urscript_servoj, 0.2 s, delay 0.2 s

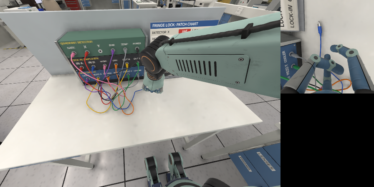R joints -23 -13 113 -27 52 -122, 430 82 922, 38 -13 -91, -84 36 -40, 27, tips 0 29 102, 15 9 147, -15 9 147. Torso joints 36. Base. Head -9 49. Camera 97 199 1276, 65 -10 -75, -15 -99 0
servoj([-0.3972, -0.2348, 1.9732, -0.4646, 0.9021, -2.1355])
rq_move(207)
set_thumb([0.000, 0.029, 0.102])
set_index([0.015, 0.009, 0.147])
set_middle([-0.015, 0.009, 0.147])
set_torso([0.036])
set_base([0.000, 0.000, 0.0000])
set_head([-0.1501, 0.8514])

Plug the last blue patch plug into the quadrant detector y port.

servoj([-0.4158, -0.2152, 1.9460, -0.4734, 0.9552, -2.0320])
rq_move(208)
set_thumb([0.000, 0.028, 0.102])
set_index([0.015, 0.008, 0.146])
set_middle([-0.015, 0.009, 0.146])
set_base([0.000, 0.000, -0.0001])
set_head([-0.1529, 0.8509])
